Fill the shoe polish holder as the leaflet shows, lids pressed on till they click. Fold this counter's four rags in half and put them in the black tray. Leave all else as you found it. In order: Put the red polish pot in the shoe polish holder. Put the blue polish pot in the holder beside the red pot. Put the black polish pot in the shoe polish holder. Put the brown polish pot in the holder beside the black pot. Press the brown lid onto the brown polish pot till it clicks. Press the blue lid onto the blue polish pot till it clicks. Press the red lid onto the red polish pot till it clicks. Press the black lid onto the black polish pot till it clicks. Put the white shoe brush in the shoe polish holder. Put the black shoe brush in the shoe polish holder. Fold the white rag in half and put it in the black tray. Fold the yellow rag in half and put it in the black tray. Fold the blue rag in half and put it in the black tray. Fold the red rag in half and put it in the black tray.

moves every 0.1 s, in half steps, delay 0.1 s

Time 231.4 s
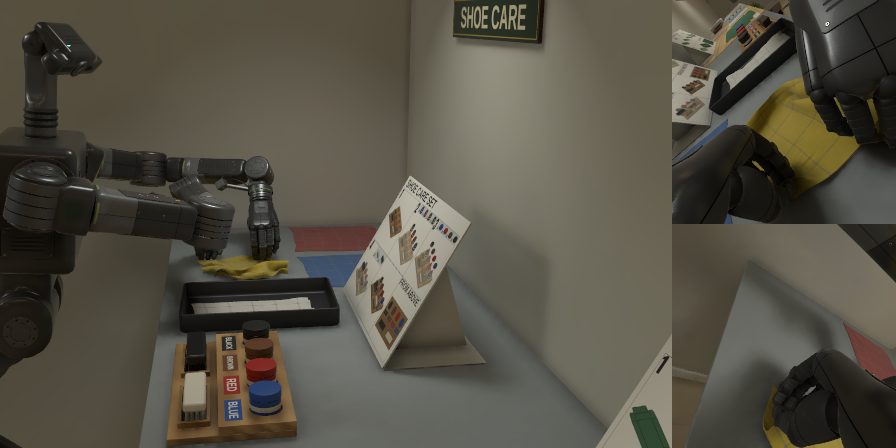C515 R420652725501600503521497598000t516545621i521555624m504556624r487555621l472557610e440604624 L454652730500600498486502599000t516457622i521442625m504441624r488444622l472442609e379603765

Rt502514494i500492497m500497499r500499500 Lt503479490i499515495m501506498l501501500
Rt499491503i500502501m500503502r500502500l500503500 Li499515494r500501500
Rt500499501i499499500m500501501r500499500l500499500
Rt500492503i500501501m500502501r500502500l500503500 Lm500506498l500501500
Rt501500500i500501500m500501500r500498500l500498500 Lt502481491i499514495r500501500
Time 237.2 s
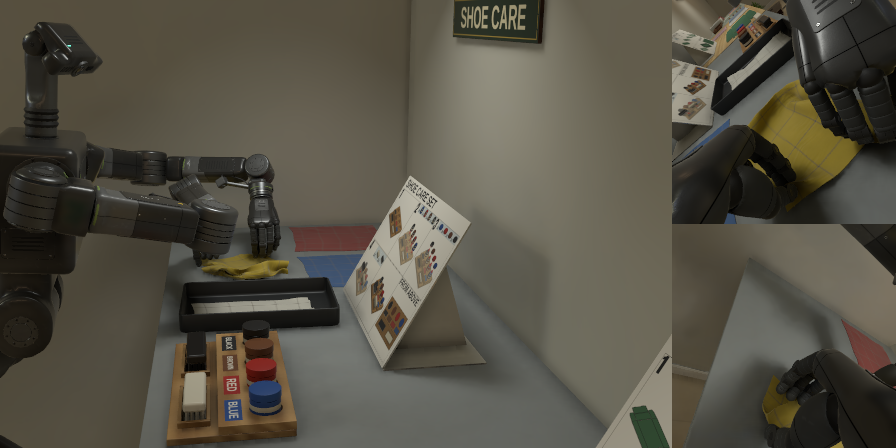C515 R421652721501600503521497598034t515522625i521571626m504572625r488573622l472574610e442605621 L455651730500600498486502599002t515460624i521445625m504443626r488449622l472447609e379603765

Ri500498500r500495500l500495500
Rt501513497i500493498m500497499r500494500l500494500
Rt502522494i500489497m500494498r500494500l500494500
Rt502523493i500489497m500494498r500496500l501496500
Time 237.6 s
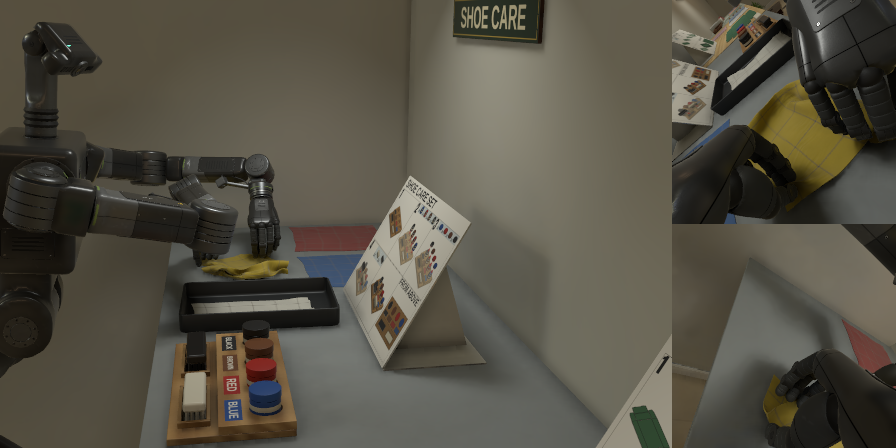C515 R420652721501600502521498598029t515524625i521568625m504570625r488567622l472569609e442605621 L455651730500600498486502599002t515460624i521445625m504443626r488449622l472447609e379603765

Rt503522491i499489497m500493498
Rt502513495r500497500l500497500
Rt501506498r500497500
Rt500503500i500495499m500498501r500497500l500497500
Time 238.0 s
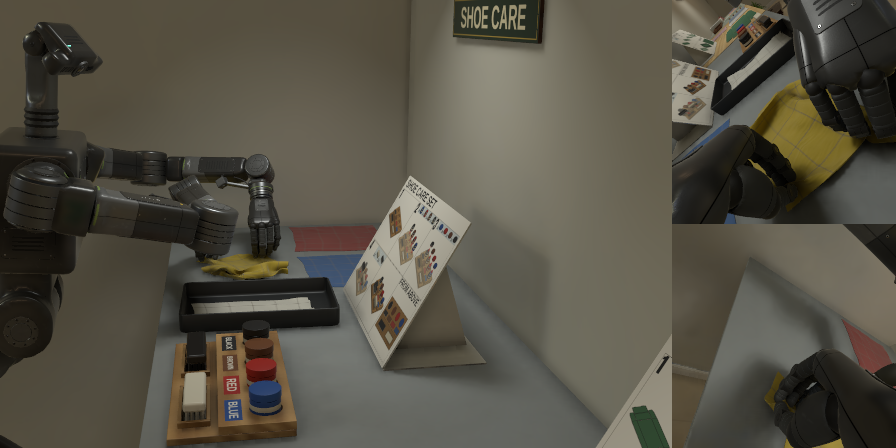C515 R420652721501600503521497598000t516546618i521559623m504562623r488563622l473565609e442605621 L455651730500600498486502599002t515460624i521445625m504443626r488449622l472447609e379603765

Ri500494499m500498501r500497500l500497500
Rt501504499i500493498m500497500
Rt501508497i500491497m500496499r500497500l500497500
Ri500491497r500497500
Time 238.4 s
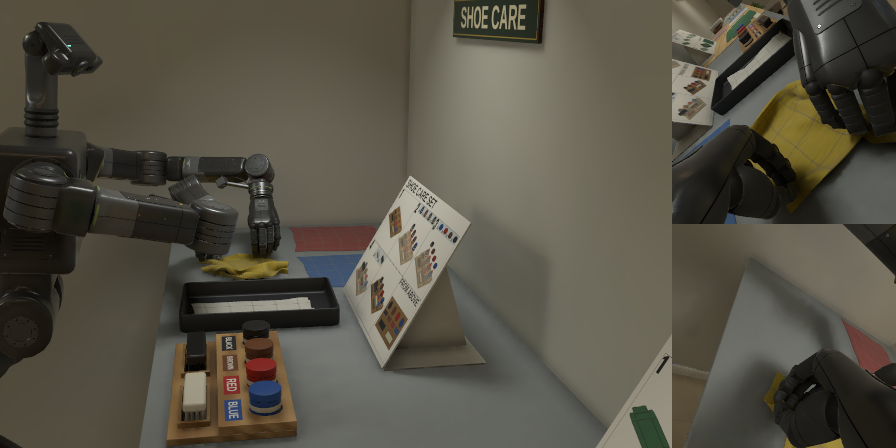C515 R421652721501600503521497598000t516546619i521559624m504560624r488559622l472561609e442605621 L455651730500600498486502599002t515460624i521445625m504443626r488449622l472447609e379603765

Rt502517491i499485494m500494498
Rt502518491i499484494l500499500
Rt502520490i499483494m500494498r500499500l500499500
Rt503520489r500499500l500498500
Rt503521489i499482493m501493498r500498500
Rt503520490r500498500l500498500
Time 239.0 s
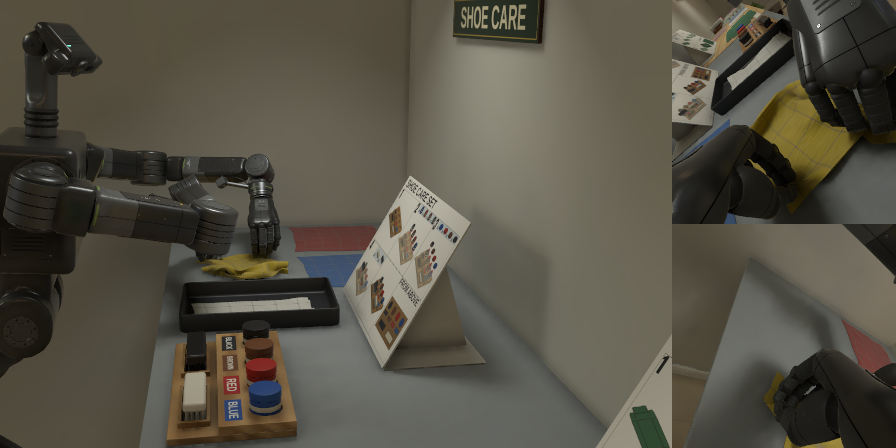C515 R421652721501600503521497598000t516547620i521558625m504558624r488556622l472558609e442605621 L455651730500600498486502599002t515460624i521445625m504443626r488449622l472447609e379603765

Rt502518491
Rt502517492i500483494r500498500l500498500
Rt502514494i500484495m500494498
Rt502512495i500486495m500495498
Rt501511495i500487495r500499500l501499500
R497500499t500507497i500489496m500496499r500499500l501499500
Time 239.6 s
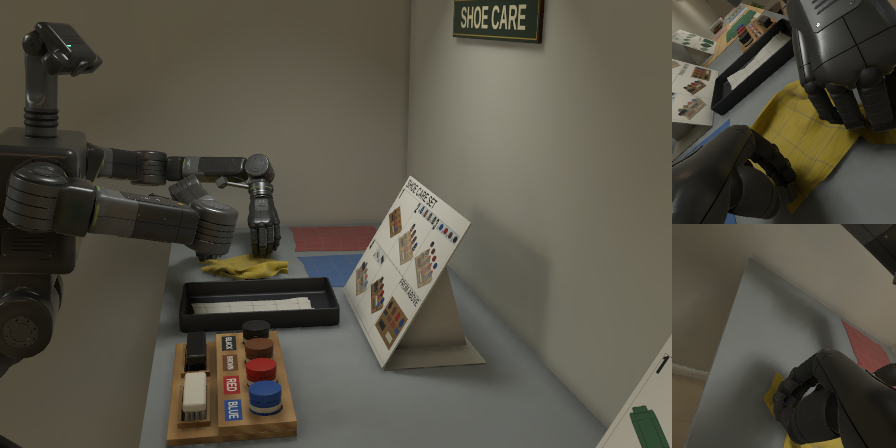C515 R421652721501600503521497598000t517547621i521558626m504557624r488552622l472555609e442605621 L455651730500600498486502599002t515460624i521445625m504443626r488449622l472447609e379603765

R497498499t500505499i500490497m500497499 L499494498
R496494497t500504499i499491497l500499500 L499492498
R496488497t500503499i499492497m500498499 L499486498
R498482496t500502500i499493498r500499500l500499500e504486503 L499484498
R499478498t500500501i500495498e504484503 L499482498
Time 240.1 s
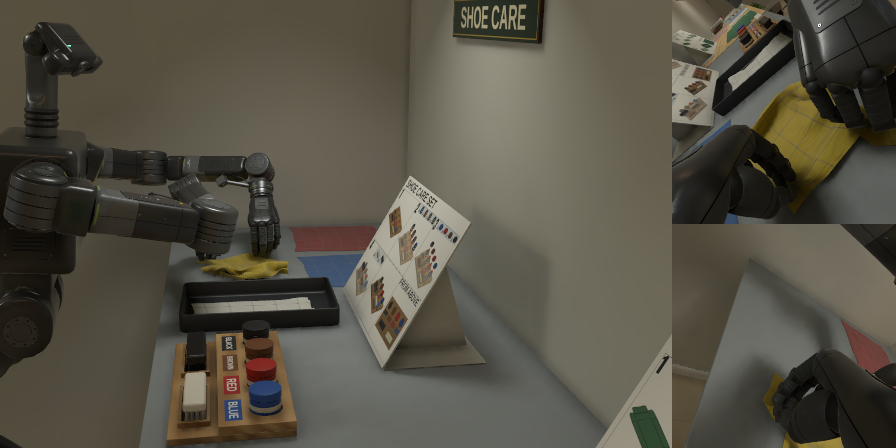C515 R420651721501600503521497598000t516546622i521556625m504556625r488552622l473554609e442605621 L455650730500600498486502599002t515460624i521445625m504443626r488449622l472447609e379603765

R499478498t500500501i500496499m500499500e502486504 L499482498
R499478498t501500500r500499500l500499500e501490502 L499480498
R499480498t500499500e501490502 L498482496
R499484498t500498500i500499500r500498500l500499500 L496488497
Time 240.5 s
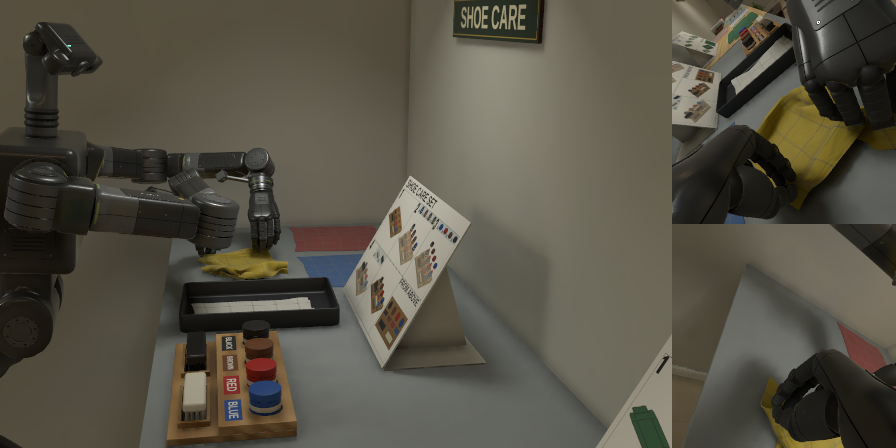C515 R420647721501600503521497598000t515544623i521553625m504556625r487551622l473553609e443602621 L455647730501600498486502599002t515460624i521445625m504443626r488449622l472447609e379602765

R499490498 L497492499
Rt500499500 L499494498
Ri499500500
Rt500499500
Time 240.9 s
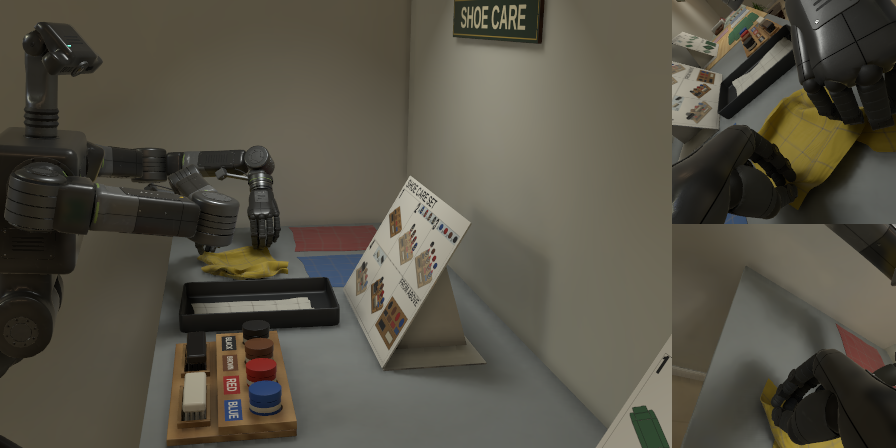C515 R420646721501600503521497598000t515541623i521553625m504555625r487549622l472552609e443601621 L455645730500600498486502599002t515460624i521445625m504443626r488449622l472447609e379601765

hold
hold
Ri501500500
hold
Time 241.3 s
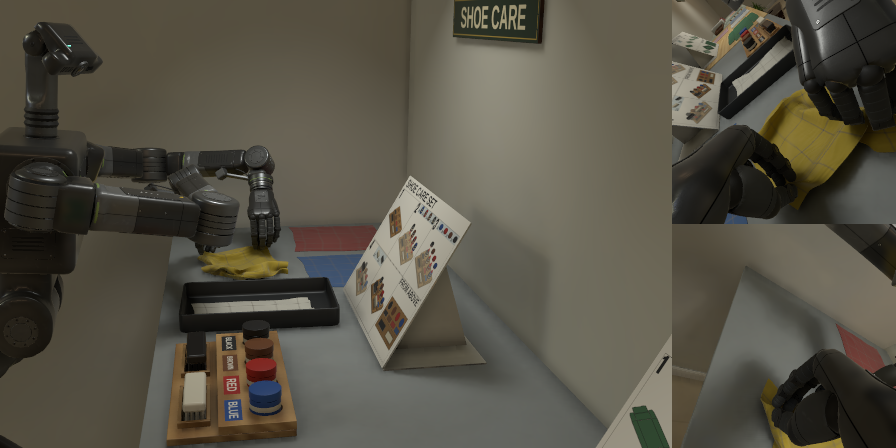C515 R420646721501600503521497598000t514540623i521553625m504555625r487549622l472552609e443601621 L455645730500600498486502599002t515460624i521445625m504443626r488449622l472447609e379601765

R499494498 L499496498
R501486497 L499490498
R504474498 L501478497
R505464497 L505466497
R506454499e505468502 L507456496
